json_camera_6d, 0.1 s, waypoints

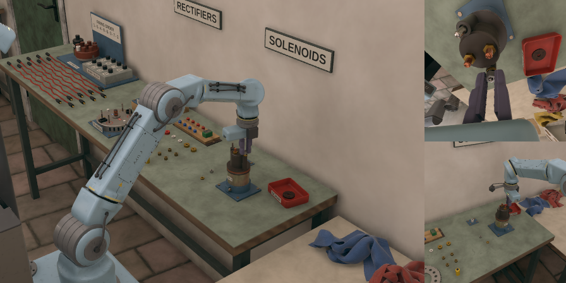R 109 25 1854, 1 88 48, 91 -20 36, 11. Camera 1080, -1 -88 -48
{"arm": {"position": [0.109, 0.025, 1.854], "rotation": [-0.413, -0.432, 0.802, 0.911, -0.202, 0.360], "gripper": 0.011}}

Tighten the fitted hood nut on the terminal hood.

{"arm": {"position": [0.109, 0.026, 1.852], "rotation": [0.045, -0.479, 0.877, 0.999, 0.017, -0.042], "gripper": 0.007}}
